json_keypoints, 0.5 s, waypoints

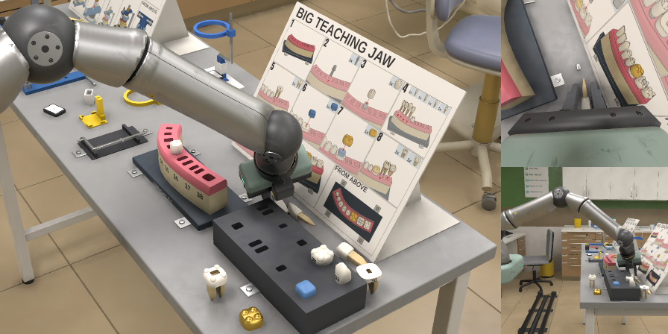R 743 -30 20, 30 43 -85, 94 -28 19, 22. Camera 112 -910 809, 46 69 -56, 83 -55 0
{"arm": {"points": [707.3, -81.7, 122.0, 723.7, -24.0, 15.9, 763.1, -35.6, 24.0]}}

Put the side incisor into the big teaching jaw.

{"arm": {"points": [707.1, -81.6, 122.0, 733.8, -27.1, 18.0, 752.6, -32.6, 21.9]}}
